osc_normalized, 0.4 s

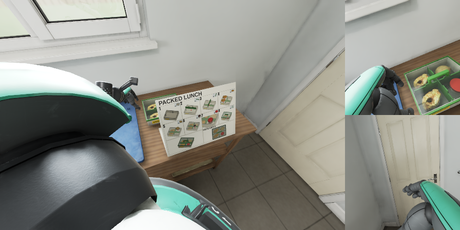R 472 -161 1376, 67 44 -60, 69 -65 30, 96, tips 15 -12 123, 21 106 124, 4 106 125, -13 107 122, -28 104 102. L 283 472 1053, 34 -14 -93, -52 -85 -6, 32, tips 15 -14 124, 15 -79 125, 6 -44 74, -10 -40 66, -21 -39 60. Base. Head 40 48. Camera 65 51 1455, 50 43 -75, 64 -77 -1

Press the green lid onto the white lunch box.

done
